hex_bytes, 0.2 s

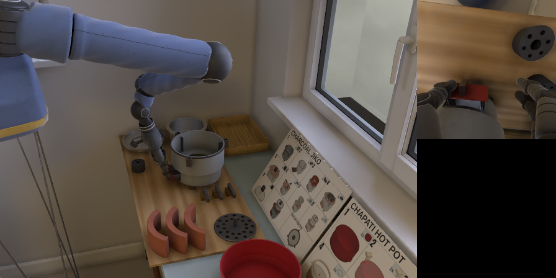R -175 1022 1572, 26 96 7, -32 1 95, 124, tips 0 -74 177, 15 73 179, -15 73 178. Camera 1847, 0 50 87, 100 -1 0

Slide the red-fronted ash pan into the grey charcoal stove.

76D7EE82D8008008012F1800800800800800800800800800
